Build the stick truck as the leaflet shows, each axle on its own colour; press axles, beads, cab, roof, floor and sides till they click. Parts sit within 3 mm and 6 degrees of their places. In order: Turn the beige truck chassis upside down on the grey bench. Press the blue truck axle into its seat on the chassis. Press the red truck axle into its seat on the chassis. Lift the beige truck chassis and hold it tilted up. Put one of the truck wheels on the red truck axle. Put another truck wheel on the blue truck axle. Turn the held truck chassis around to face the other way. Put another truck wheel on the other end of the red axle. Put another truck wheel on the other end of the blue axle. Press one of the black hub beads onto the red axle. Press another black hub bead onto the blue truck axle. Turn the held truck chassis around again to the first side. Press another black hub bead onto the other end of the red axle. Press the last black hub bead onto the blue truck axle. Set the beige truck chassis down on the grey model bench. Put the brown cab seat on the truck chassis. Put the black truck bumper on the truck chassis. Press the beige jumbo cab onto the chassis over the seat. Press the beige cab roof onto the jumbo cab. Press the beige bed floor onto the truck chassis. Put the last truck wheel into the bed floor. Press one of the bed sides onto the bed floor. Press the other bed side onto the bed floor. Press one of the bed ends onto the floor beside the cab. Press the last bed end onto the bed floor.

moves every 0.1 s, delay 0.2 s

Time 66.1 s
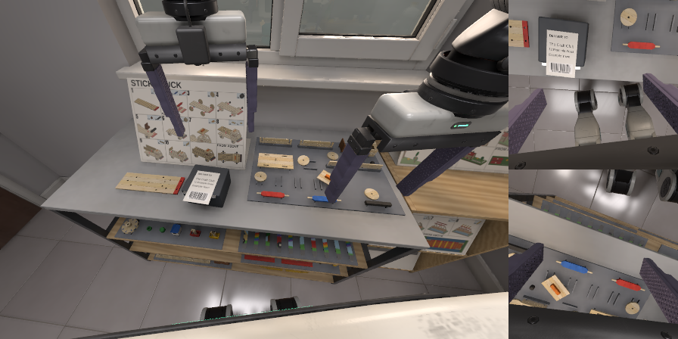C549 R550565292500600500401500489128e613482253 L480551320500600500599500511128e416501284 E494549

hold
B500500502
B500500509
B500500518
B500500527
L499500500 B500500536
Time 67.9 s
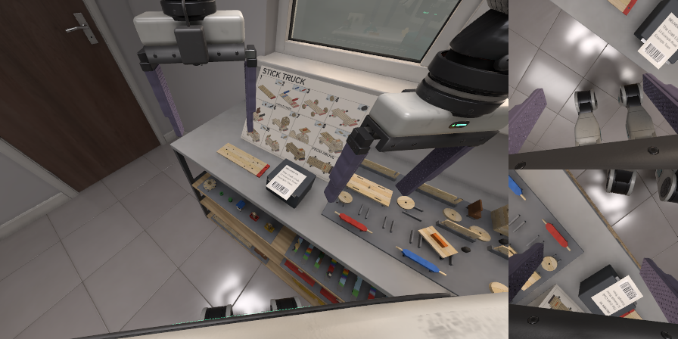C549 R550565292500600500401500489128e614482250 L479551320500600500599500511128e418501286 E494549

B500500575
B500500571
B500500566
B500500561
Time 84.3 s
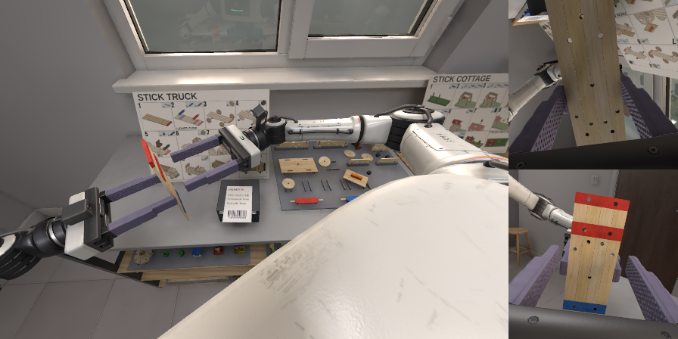C549 R457570309417500445445500583088e584555327 L451578305583501555445501583072e384570194 E467549

R487500492
R491501495
hold
hold
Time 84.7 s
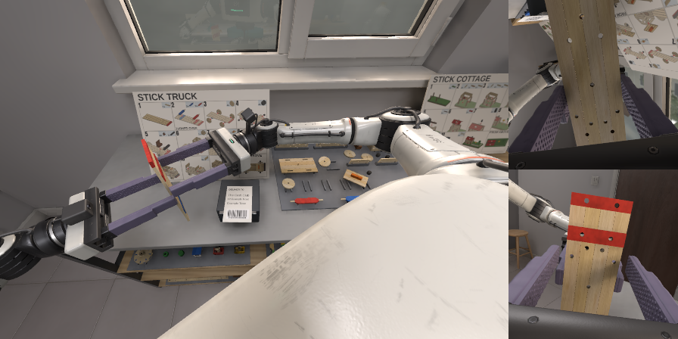C549 R451570305417499444444501583088e580557328 L451578305583501555445501583072e384570194 E467549

hold
R500500500500500500460
R500500500500500500460
R500500500500500500460
hold
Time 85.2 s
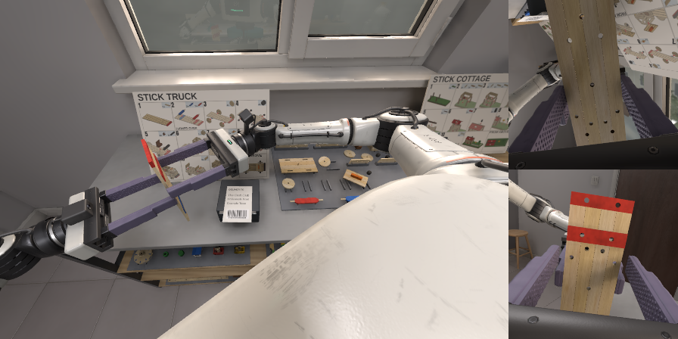C549 R450570305417499444444501583088e579557328 L451578305583501555445501583072e384570194 E467549

R500500500500500500460
R500500500500500500490
R500500500500500500490
R500500500500500500490
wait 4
L500500500501500500517
hold
hold
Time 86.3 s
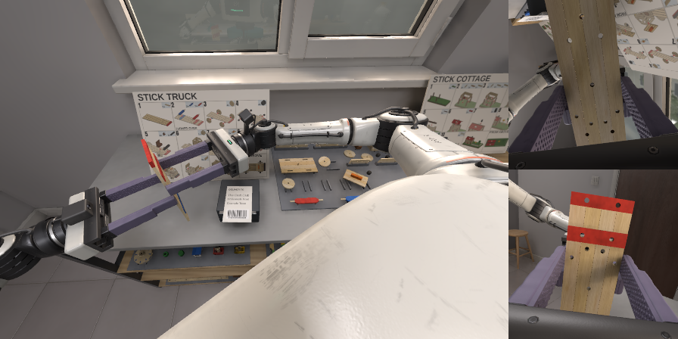C549 R450570305417500444444501583072e579557328 L451578305583501555445501583072e384570194 E467549

hold
hold
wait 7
R499500500501500499500
R497499500501500496500
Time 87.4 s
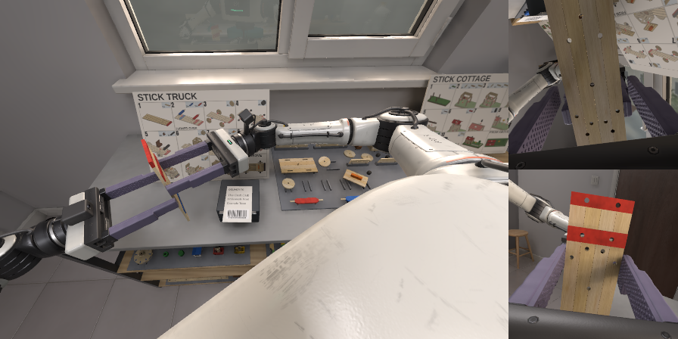C549 R450570305417500444444501583072e579557328 L451578305583500555445500583089e384571194 E467549

R494499500502500491500 L496500497
R491499501504500484500 L490500493
R487499502506501477500 L482500488
R484498503508502472500e475448513 L473499483
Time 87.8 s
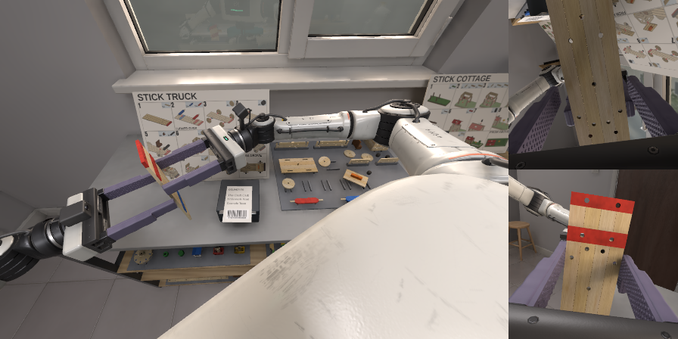C549 R448570305417509445445504583072e578553330 L450578304583500555445500583089e384571193 E467549

R483499504509504469500e464443510 L467499480
R483502505510505468500e457434504 L466500478
R484511506511507468500e449436496 L462500476e496488478
R485522507511508469500e442445489 L456499472e497484478
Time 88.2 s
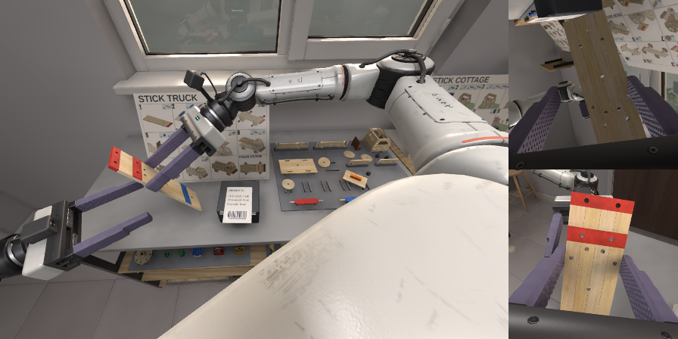C549 R441570306428550451452516586072e567532335 L438579296583501555445500583089e382567186 E467549

R486537507512509470500 L456499471e498485481
R487550507513509470500 L460500474
R487557507514510472500 L469500480
R488560507514510473500 L480500487
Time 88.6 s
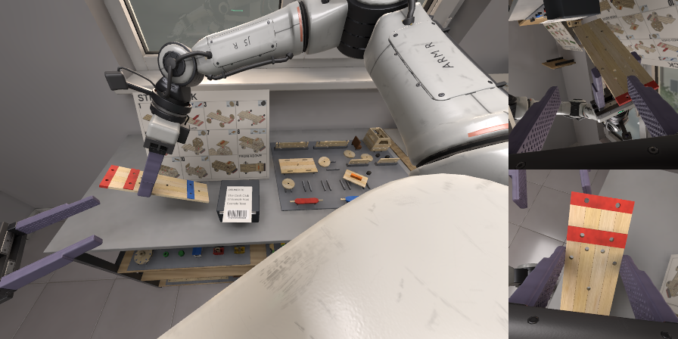C549 R435583309456585470471518594072e541508331 L419578284583501556444500583089e381561177 E467549

R489555505513509476500 L489500493
R491548503511507481500
R494540502508505488500e464533482
R497532500505503494500e482532494
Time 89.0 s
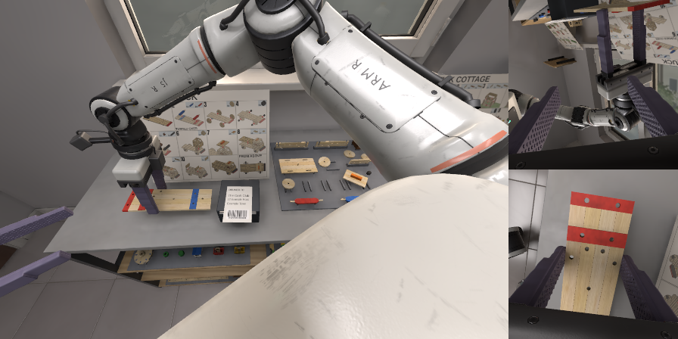C549 R430607312491599493490506599072e509509317 L411578279583501555445500583089e381559174 E467549

R499525499502501497500e492525499
R499518499e497518501
R500513499e501513503
R500508499e501509503
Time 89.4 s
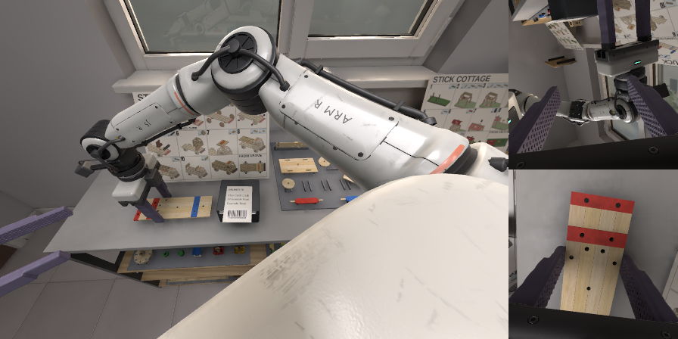C549 R429620313500600500494500600072e498522312 L412578279583501555445500583089e381559174 E467549

R500504499e502505502
hold
hold
hold
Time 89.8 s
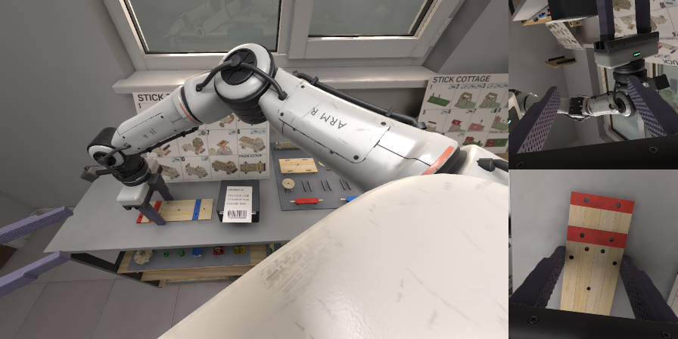C549 R429623312500600500494500600072e498526313 L412578279583501555445500583089e381559174 E467549

hold
R500500500500500500513
hold
hold
hold
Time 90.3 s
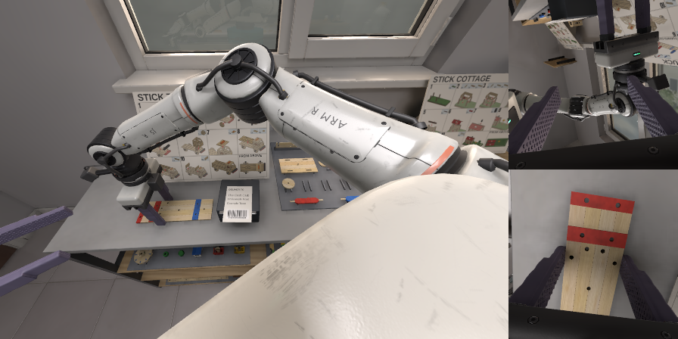C549 R429623312500600500494500600072e498526313 L412578279583501555445500583089e381559174 E467549

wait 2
R500497500
R500490500
R503484500
R509480501
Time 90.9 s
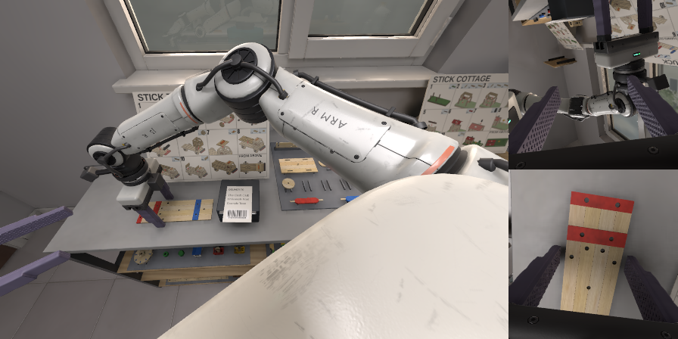C549 R429622312500600500494500600085e498526313 L412578279583501555445500583089e381559174 E467549

R519479502
R531482502
R543483502
R553481503
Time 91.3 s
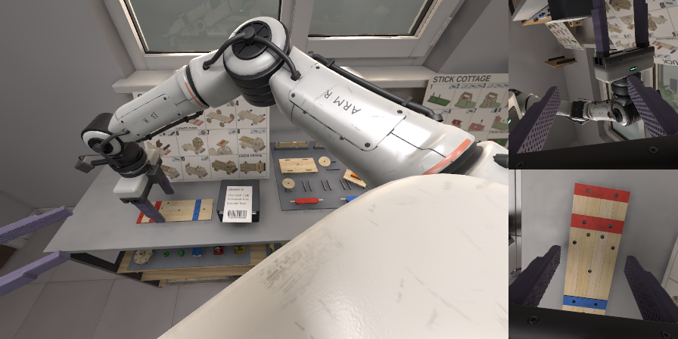C549 R433614313500600500494500600085e503519316 L412578279583500555445500583089e381559174 E467549

R559479504
R561478504e553471511
R561478504500501499460
R560479503500501499460
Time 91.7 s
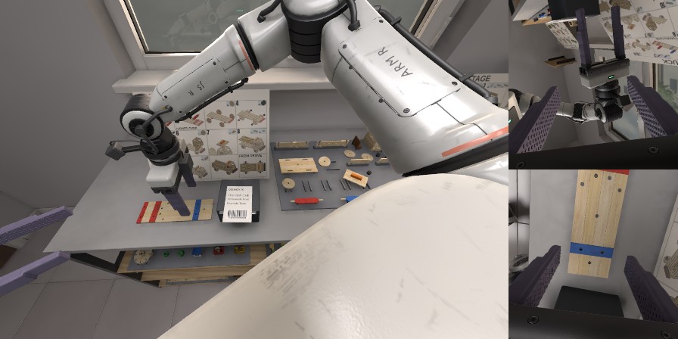C549 R455606314499600500494500600085e523506324 L412578279583500555445500583089e381559174 E467549

R560479503499500498460
R561479504e567500502
R561481504499500499460e571512500
R561486504500500499475e571521496
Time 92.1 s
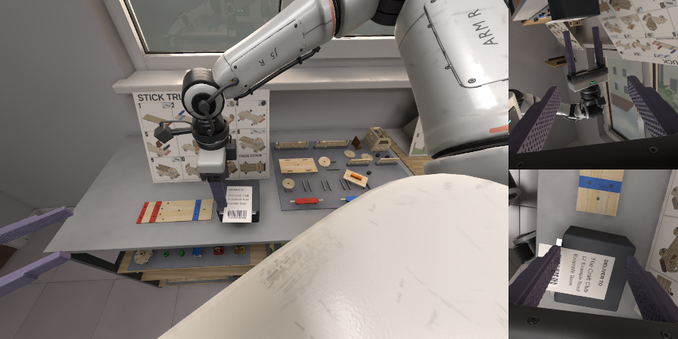C549 R481596316499600500494500600081e549497326 L412578279583500555445500583089e381559174 E467549

R561494504e568529491
R562502505e567538485
R562509505e564550479
R562514505
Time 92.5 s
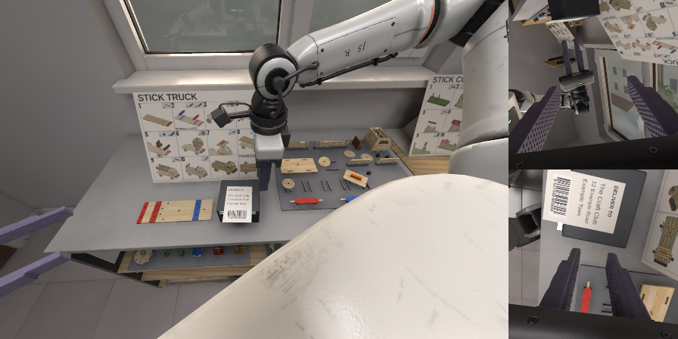C549 R508590318498600500494500600034e582506325 L412578279583500555445500583089e381559174 E467549

R563518505
R563518504
R563518504
R563518504e531542437
